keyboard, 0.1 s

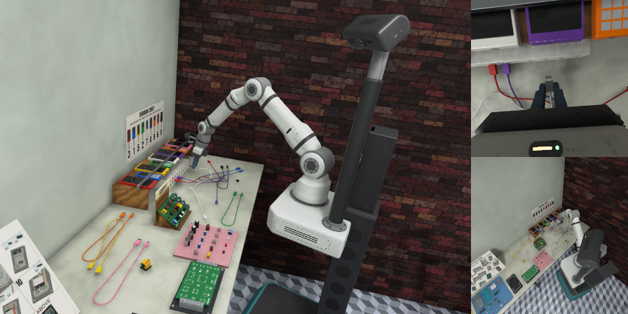R -142 687 1541, -21 98 4, 18 0 98, 15. Base. Camera 1549, 4 37 93, 99 -12 0

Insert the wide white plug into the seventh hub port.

> a7 f6 w1 x15
